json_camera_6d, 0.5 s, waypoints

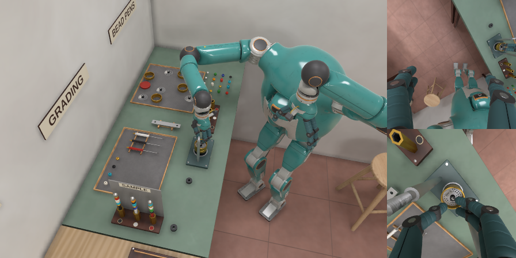R 32 38 1443, -2 66 75, 64 59 -50, 14, tips 0 -16 145, 12 15 146, -12 15 147. L 323 5 1036, -2 66 75, -65 -58 49, 126, tips 0 75 145, 12 -74 147, -12 -74 147. Base. Camera 1222, 2 -66 -75
{"right": {"position": [0.032, 0.038, 1.443], "rotation": [0.772, -0.467, 0.431, 0.635, 0.587, -0.502], "gripper": 0.014, "thumb": [0.000, -0.016, 0.145], "index": [0.012, 0.015, 0.146], "middle": [-0.012, 0.015, 0.147]}, "left": {"position": [0.323, 0.005, 1.036], "rotation": [-0.758, 0.484, -0.438, -0.652, -0.578, 0.490], "gripper": 0.126, "thumb": [0.000, 0.075, 0.145], "index": [0.012, -0.074, 0.147], "middle": [-0.012, -0.074, 0.147]}, "base": [0.000, 0.000, 0.000]}

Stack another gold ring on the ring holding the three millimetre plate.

{"right": {"position": [0.032, -0.006, 1.396], "rotation": [0.772, -0.470, 0.428, 0.636, 0.584, -0.505], "gripper": 0.059, "thumb": [0.000, -0.041, 0.146], "index": [0.012, 0.040, 0.147], "middle": [-0.012, 0.040, 0.147]}, "left": {"position": [0.323, 0.005, 1.036], "rotation": [-0.758, 0.483, -0.439, -0.652, -0.577, 0.492], "gripper": 0.126, "thumb": [0.000, 0.075, 0.145], "index": [0.012, -0.074, 0.147], "middle": [-0.012, -0.074, 0.147]}, "base": [0.000, 0.000, 0.000]}
